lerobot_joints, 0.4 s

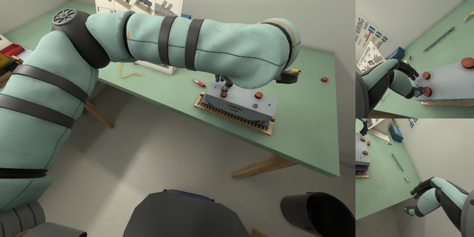R joints 71 129 -41 109 144 -70 16, 457 -428 1042, 0 0 -100, 97 25 0, 29, tips 13 19 104, 18 61 105, 3 60 106. L joints 112 29 -72 105 107 -133 155, 516 -46 912, 7 1 -100, -97 -22 -7, 28, tips 12 -20 104, 18 -60 106, 4 -60 106. Torso joints 119. Base. Camera 224 14 1202, 48 14 -87, 18 -98 -6
{"right_j1.pos": 70.8, "right_j2.pos": 128.8, "right_j3.pos": -41.4, "right_j4.pos": 109.0, "right_j5.pos": 144.4, "right_j6.pos": -70.0, "right_j7.pos": 15.7, "right_grip.pos": 36, "right_thumb_x.pos": 12.7, "right_thumb_y.pos": 18.5, "right_thumb_z.pos": 104.1, "right_index_x.pos": 18.0, "right_index_y.pos": 60.6, "right_index_z.pos": 105.2, "right_middle_x.pos": 3.0, "right_middle_y.pos": 60.4, "right_middle_z.pos": 105.6, "left_j1.pos": 112.4, "left_j2.pos": 29.2, "left_j3.pos": -72.0, "left_j4.pos": 104.5, "left_j5.pos": 107.2, "left_j6.pos": -132.6, "left_j7.pos": 155.4, "left_grip.pos": 34, "left_thumb_x.pos": 11.8, "left_thumb_y.pos": -20.2, "left_thumb_z.pos": 103.6, "left_index_x.pos": 17.8, "left_index_y.pos": -60.2, "left_index_z.pos": 105.5, "left_middle_x.pos": 3.7, "left_middle_y.pos": -60.4, "left_middle_z.pos": 105.6, "t1.pos": 118.7, "forward.pos": 0.0, "left.pos": 0.0, "turn_left.pos": 0.0}

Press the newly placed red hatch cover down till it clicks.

{"right_j1.pos": 71.0, "right_j2.pos": 129.2, "right_j3.pos": -41.5, "right_j4.pos": 109.1, "right_j5.pos": 144.7, "right_j6.pos": -70.1, "right_j7.pos": 15.5, "right_grip.pos": 37, "right_thumb_x.pos": 12.6, "right_thumb_y.pos": 18.5, "right_thumb_z.pos": 104.1, "right_index_x.pos": 18.0, "right_index_y.pos": 60.9, "right_index_z.pos": 105.2, "right_middle_x.pos": 3.1, "right_middle_y.pos": 60.5, "right_middle_z.pos": 105.6, "left_j1.pos": 113.8, "left_j2.pos": 29.6, "left_j3.pos": -72.4, "left_j4.pos": 104.9, "left_j5.pos": 108.1, "left_j6.pos": -132.8, "left_j7.pos": 156.0, "left_grip.pos": 40, "left_thumb_x.pos": 13.8, "left_thumb_y.pos": -15.2, "left_thumb_z.pos": 104.6, "left_index_x.pos": 17.8, "left_index_y.pos": -60.2, "left_index_z.pos": 105.5, "left_middle_x.pos": 3.7, "left_middle_y.pos": -60.4, "left_middle_z.pos": 105.6, "t1.pos": 118.3, "forward.pos": 0.0, "left.pos": 0.0, "turn_left.pos": 0.0}
